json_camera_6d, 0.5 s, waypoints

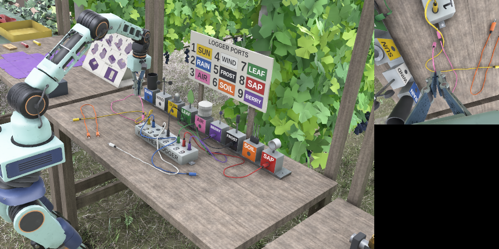R -238 -160 2031, -11 84 53, -80 24 -55, 3. Base. Camera 922, 5 -89 -45
{"arm": {"position": [-0.238, -0.160, 2.031], "rotation": [0.586, 0.488, -0.646, -0.802, 0.237, -0.548], "gripper": 0.003}, "base": [0.000, 0.000, 0.000]}

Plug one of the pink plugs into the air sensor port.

{"arm": {"position": [-0.218, -0.130, 2.069], "rotation": [0.639, 0.466, -0.612, -0.761, 0.265, -0.593], "gripper": 0.000}, "base": [0.000, 0.000, 0.000]}
